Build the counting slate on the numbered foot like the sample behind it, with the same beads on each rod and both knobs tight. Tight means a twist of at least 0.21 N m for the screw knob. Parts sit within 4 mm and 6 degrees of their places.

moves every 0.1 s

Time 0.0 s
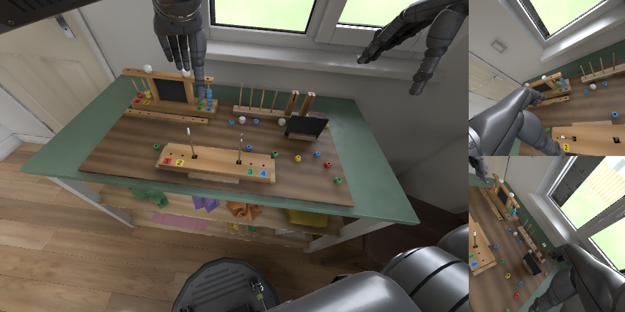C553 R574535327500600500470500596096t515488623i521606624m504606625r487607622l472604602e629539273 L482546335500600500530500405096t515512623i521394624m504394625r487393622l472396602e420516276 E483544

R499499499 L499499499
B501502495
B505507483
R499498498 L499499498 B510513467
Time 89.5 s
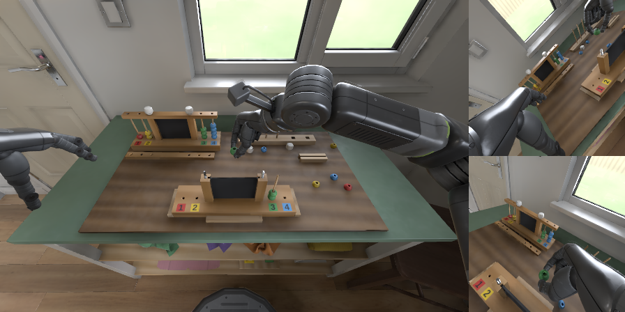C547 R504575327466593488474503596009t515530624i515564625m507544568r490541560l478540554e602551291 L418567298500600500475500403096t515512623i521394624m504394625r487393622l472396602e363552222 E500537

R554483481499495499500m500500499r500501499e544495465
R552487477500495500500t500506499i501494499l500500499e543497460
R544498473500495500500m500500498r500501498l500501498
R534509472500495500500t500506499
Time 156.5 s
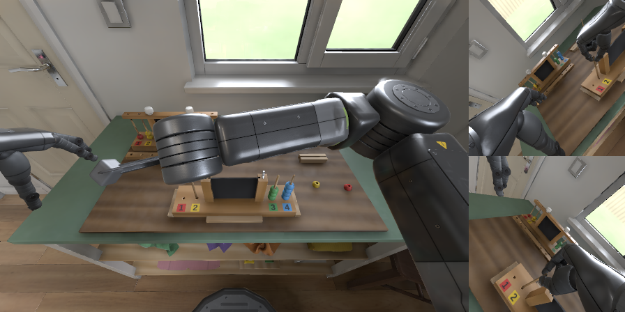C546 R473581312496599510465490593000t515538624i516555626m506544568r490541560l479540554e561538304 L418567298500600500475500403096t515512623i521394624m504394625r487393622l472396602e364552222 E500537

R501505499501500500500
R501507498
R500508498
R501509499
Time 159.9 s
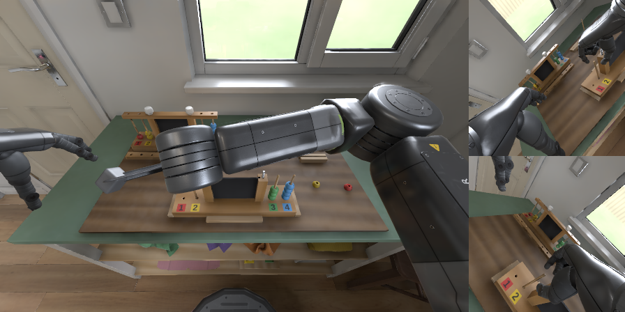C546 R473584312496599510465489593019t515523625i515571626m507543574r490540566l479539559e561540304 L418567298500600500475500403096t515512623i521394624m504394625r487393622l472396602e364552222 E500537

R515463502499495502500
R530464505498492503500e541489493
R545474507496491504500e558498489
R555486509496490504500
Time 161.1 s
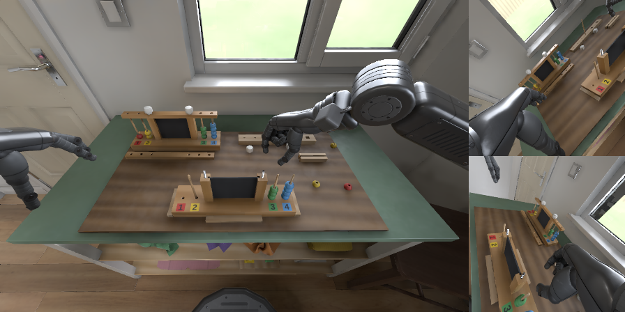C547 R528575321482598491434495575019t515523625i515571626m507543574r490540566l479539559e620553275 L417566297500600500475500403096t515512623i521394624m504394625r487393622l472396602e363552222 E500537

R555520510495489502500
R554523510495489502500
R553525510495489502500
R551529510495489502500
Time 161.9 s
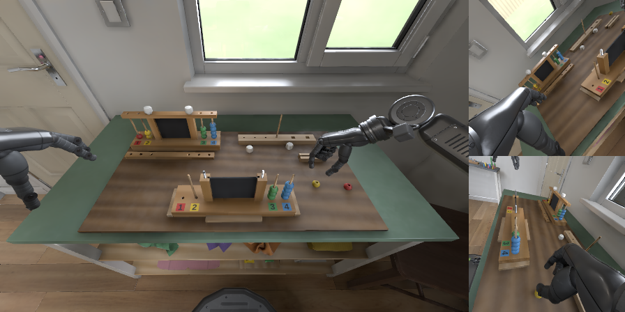C547 R564596328481594473417499555019t515523625i515571626m507543574r490540566l479539559e628564261 L417566297500600500475500403096t515512623i521394624m504394625r487393622l472396602e363551222 E500537

R512533502498495500500
R504522500499497500500
R500510499
hold
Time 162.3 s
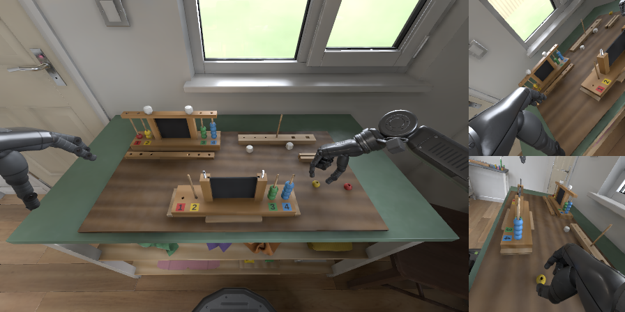C547 R569608328482593469413499549019t515523625i515571626m507543574r490540566l479539559e628566262 L417566297500600500475500403096t515512623i521394624m504394625r487393622l472396602e363551222 E500537

hold
hold
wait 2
R499499500
hold
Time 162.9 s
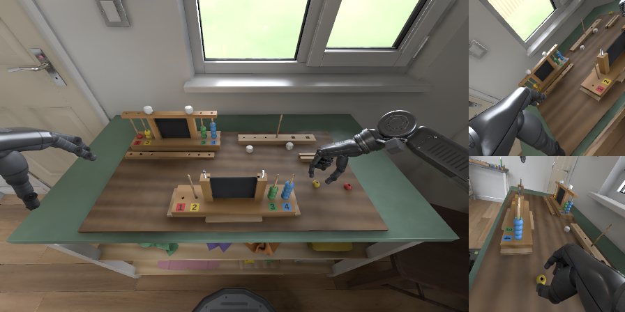C547 R569608328482593469413500549019t515523625i515571626m507543574r490540566l479539559e627567262 L417566297500600500475500403096t515512623i521394624m504394625r487393622l472396602e363551222 E500537

hold
hold
R500507500
R500514499
R500517499
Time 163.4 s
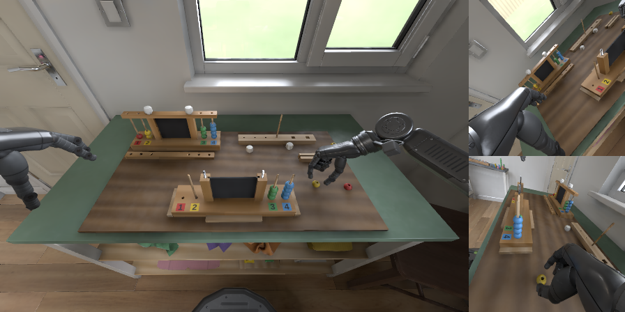C547 R569611328482593469413500549019t515523625i515571626m507543574r490540566l479539559e627568262 L417566297500600500475500403096t515512623i521394624m504394625r487393622l472396602e363552222 E500537

R501514499
R501509500
R500505500
hold
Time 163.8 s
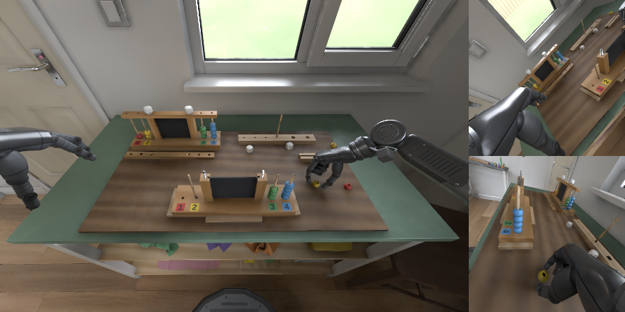C547 R569615328482593469413500549019t515523625i515571626m507543574r490540566l479539559e627569262 L417566297500600500475500403096t515512623i521394624m504394625r487393622l472396602e363551222 E500537

R500500499
hold
hold
hold
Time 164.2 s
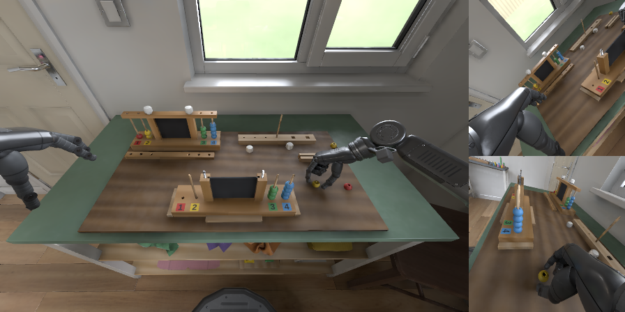C547 R569615328482593469413500549019t515523625i515571626m507543574r490540566l479539559e627569262 L417566297500600500475500403096t515512623i521394624m504394625r487393622l472396602e363551222 E500537

hold
Rt500503500i500496500
Rt500506500i500493500
Ri500493500
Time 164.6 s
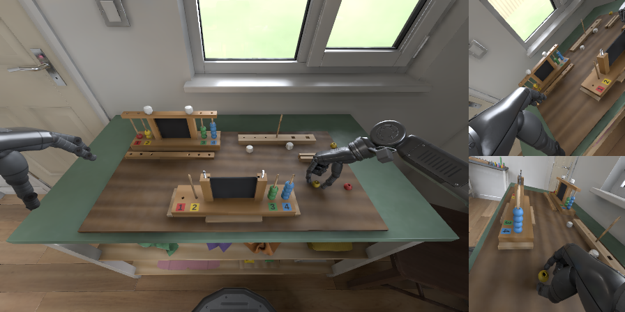C547 R569615328482593469413500549015t515525625i515568626m507543574r490540566l479539559e627569262 L417566297500600500475500403096t515512623i521394624m504394625r487393622l472396602e363552222 E500537

Rt500506500i500492500
Rt500505500i501492500
Rt500501499i501496499
Rt500505498i501493497r500501499l500500499
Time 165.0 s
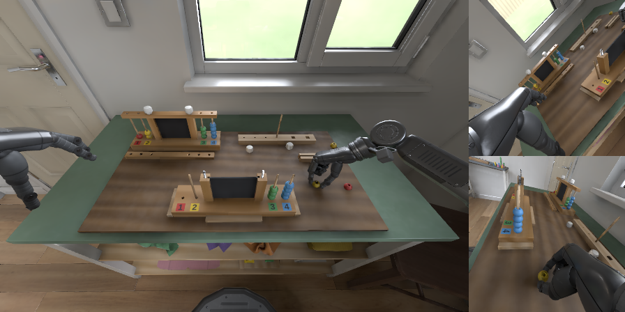C547 R569615328482593469413500549009t515528625i515562627m507543574r490540566l479539559e627569262 L417566297500600500475500403096t515512623i521394624m504394625r487393622l472396602e363552222 E500537

Rt500509497i501492496m500500497r500500497l500500497
Ri501493498
R500491499t501509498i501493498m500500497r500500497
R499481499500499499500m500500497r500500497l501501498
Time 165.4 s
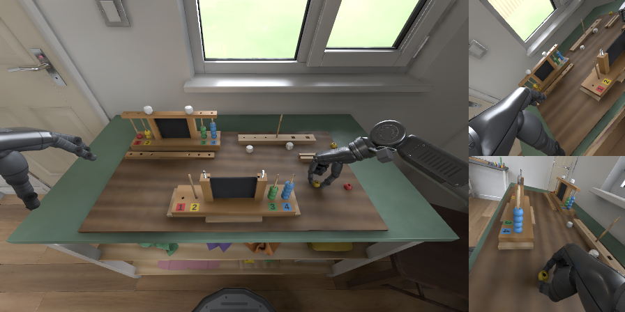C547 R569614328482593469413500549009t515529624i516562626m507543571r490540563l479539557e627569262 L417566297500600500475500403096t515512623i521394624m504394625r487393622l472396602e363551222 E500537

R493469499500494499500i501492498m500500497l501501498
R484462497500487500500m500500497r500500497l501501498
R472459496500482500500m500500497l500500498e486489525
R462460494500480500500
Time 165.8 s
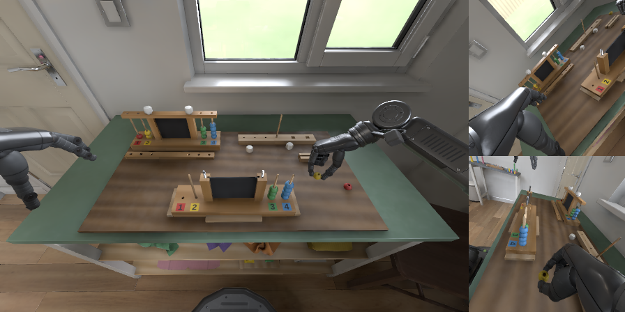C547 R563601328487593467407500536009t515529624i516562626m507544567r490540560l479540554e624566268 L417566297500600500475500403096t515512623i521394624m504394625r487393622l472396602e363552222 E500537

R455464493500480500500m500500497r500501498l500501498
R452468491500480500500
R450472491500480500500
R448474490499480500500m500501499r500502499e464490535
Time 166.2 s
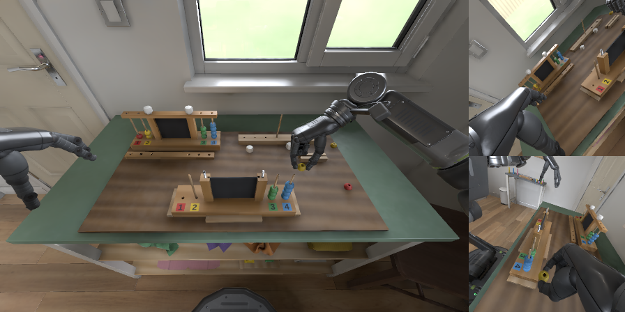C547 R545588324497594465400500509009t515529624i516562626m507544565r490541558l479541552e614563281 L417566297500600500475500403096t515512623i521394624m504394625r487393622l472396602e363551222 E500537

R448476491499480500500e461489533
R448477490500480500500e457488532
R447480490500480501500e453490530
R446481489500480501500e449489528
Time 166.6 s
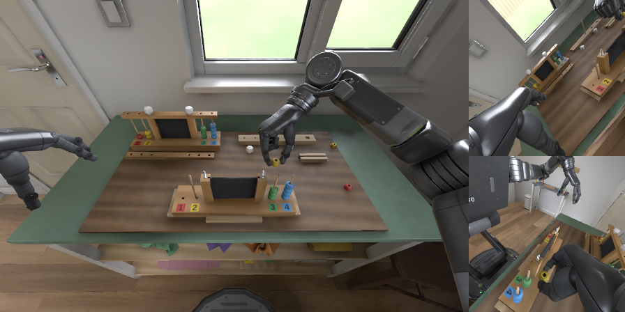C547 R524580321507593465402500481009t515529624i516562626m507545564r490542557l479541552e597558295 L417567298500600500475500403096t515512623i521394624m504394625r487393622l472396602e363552222 E500537

R446483490500480501500e446488525
R446484489500480500500
R446486489500480500500e439484517
R445488489501480500500e437478511
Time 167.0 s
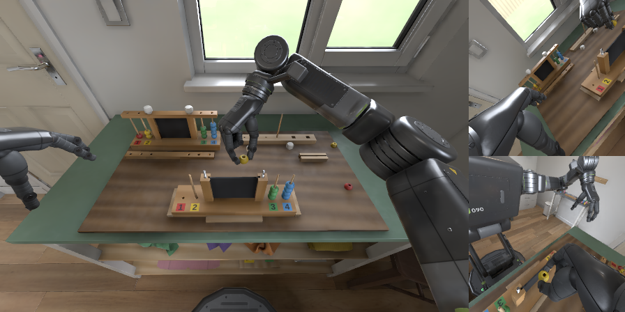C547 R503573317516593468411500455009t515529624i516562626m507545564r490542557l479541552e574553303 L418566297500600500475500403096t515512623i521394624m504394625r487393622l472396602e364551222 E500537

R445490489501480501500e434479506
R445493488500480501500e431481500
R448500489500481500500e430480495
R452506490500482500500e433479488
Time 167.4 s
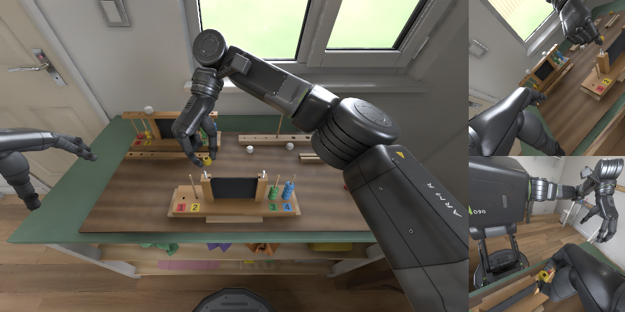C547 R484571314523593472424499435009t515529624i516562626m507545564r490542557l479541552e547545304 L418567297500600500475500403096t515512623i521394624m504394625r487393622l472396602e364552222 E500537

R467513493501487500500e451486489
R484517496501492501500e473498494
R497514499
R501507499
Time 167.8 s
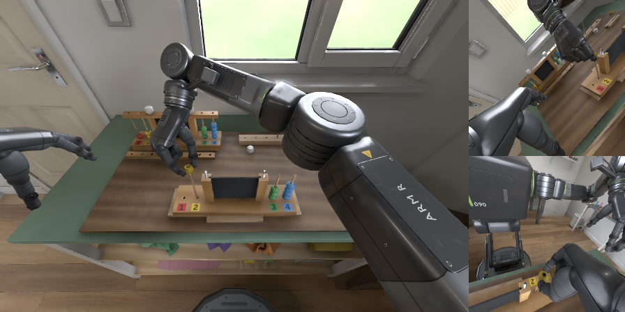C547 R473577312527593477436500423009t515529624i516562626m507545564r490542557l479541552e535542301 L418566297500600500475500403096t515512623i521394624m504394625r487393622l472396602e364551222 E500537

R501501499500500500500
hold
hold
hold
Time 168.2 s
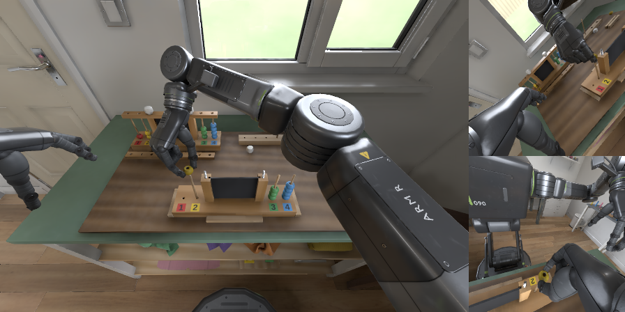C547 R472578312528593477436500423009t515529624i516562626m507545564r490542557l479541552e534542301 L418566297500600500475500403096t515512623i521394624m504394625r487393622l472396602e364551222 E500537

hold
hold
R502499498t502508499
R503499498
hold
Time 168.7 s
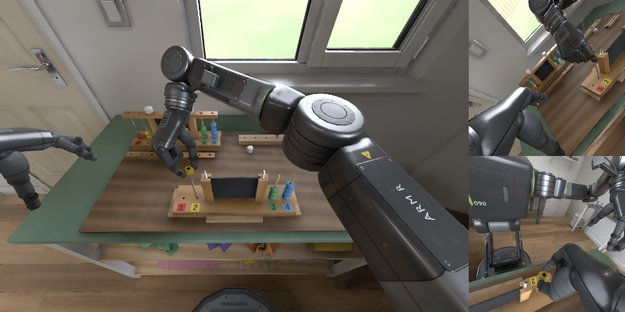C547 R473578312528593477436500423009t516529625i516562626m507545564r490542557l479541552e535543301 L418566297500600500475500403096t515512623i521394624m504394625r487393622l472396602e364551222 E500537

hold
hold
R500501499
R500504500501500501500
R500507499
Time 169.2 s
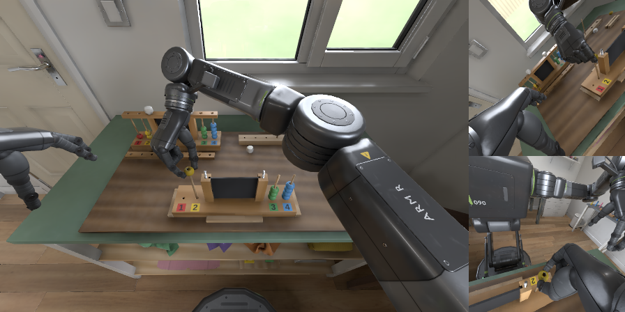C547 R473579312527594477436500423009t516529625i516562626m507545564r490542557l479541552e535543301 L418566297500600500475500403096t515512623i521394624m504394625r487393622l472396602e364551222 E500537

R501509499
R501513499
R501517499
R501524499
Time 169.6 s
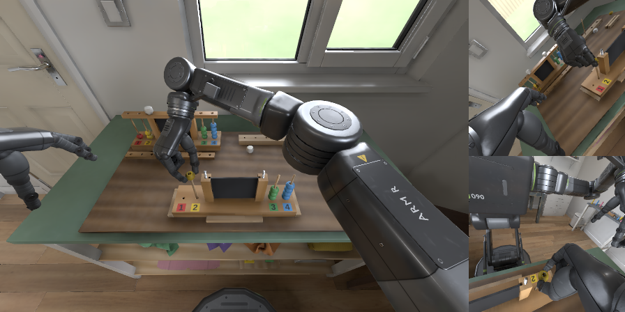C547 R472583312527594478436500423009t516529625i516562626m507545564r490542557l479541552e536546302 L418566297500600500475500403096t515512623i521394624m504394625r487393622l472396602e364551222 E500537

R501529499e500514501
R501532499e500515501
R501532499e499515500
R501533498
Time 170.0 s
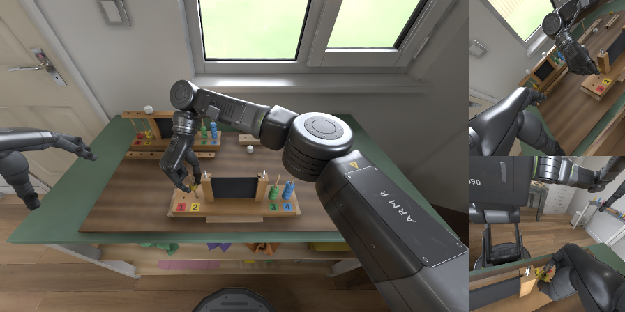C547 R472597312527594478436500423009t516529625i516562626m507545564r490542557l479541552e537552302 L418566297500600500475500403096t515512623i521394624m504394625r487393622l472396602e364551222 E500537

R501531499
R501524499
R501516499t500508498
R501507499
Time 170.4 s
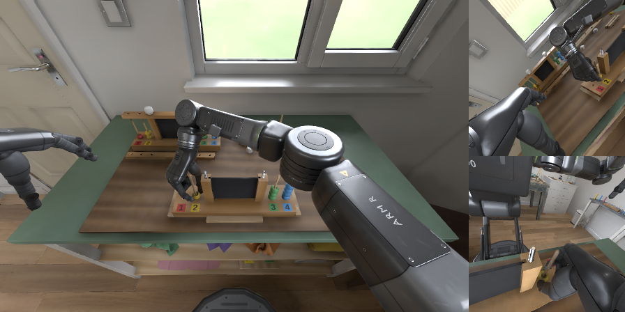C547 R472607312527594478436500423009t516529625i516562626m507545564r490542557l479541552e536558302 L418567298500600500475500403096t515512623i521394624m504394625r487393622l472396602e364551222 E500537

hold
R501499499
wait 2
Rt500504499i501496499
R501498499t501500500i500499500
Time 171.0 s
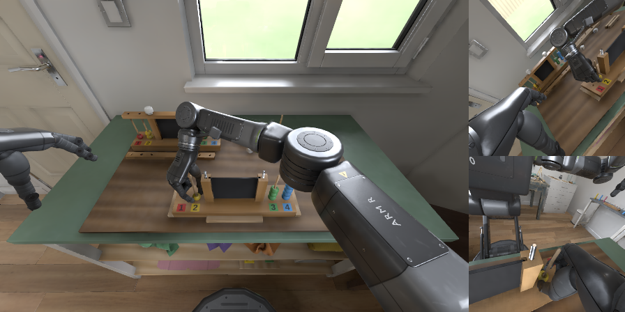C547 R472608312527594478436500423009t516529625i516562626m507545564r490542557l479541552e536559302 L418567298500600500475500403096t515512623i521394624m504394625r487393622l472396602e364551222 E500537

Rt500499500i500501500
Rt500498500i499502500
Rt500498500i500502500
Rt500497500i500503500
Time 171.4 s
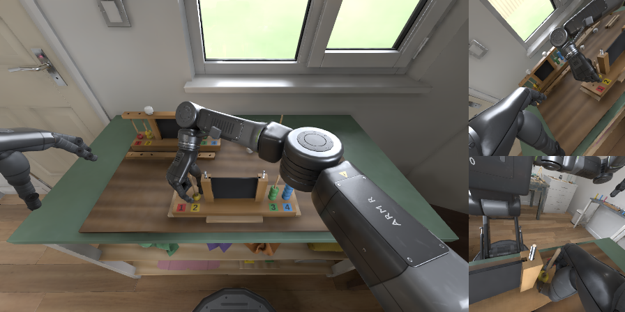C547 R472608312527594478436500423012t516527625i515564626m507545564r490542557l479541552e536559302 L418567298500600500475500403096t515512623i521394624m504394625r487393622l472396602e364551222 E500537

Rt500495500i500507500m500500502r500499502l500499502
Rt499497499m500500504r500497504l500498503
Rm500500506r500498506l501498503
Rm499500506l501498503
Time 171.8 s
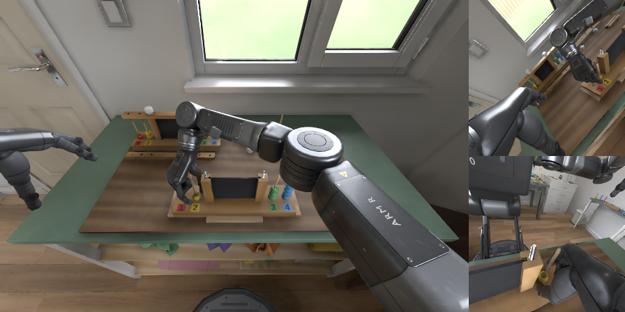C547 R472608312527594478436500423020t515523624i515570626m507544568r490540561l479539555e536559302 L418567298500600500475500403096t515512623i521394624m504394625r487393622l472396602e364551222 E500537

Ri500500499m499500505r500501503l501499503
Rm500499504r500500502l500500502
Rr500500502l500500502
R501498499
Rm500500501l500500502
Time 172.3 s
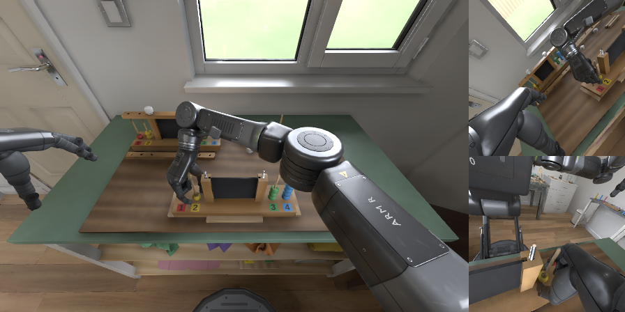C547 R472608312527594478436500423019t515523624i515570625m507543573r491540565l479539558e536559302 L418567298500600500475500403096t515512623i521394624m504394625r487393622l472396602e364551222 E500537

hold
R498494502
R492487507
R494480513500503500500
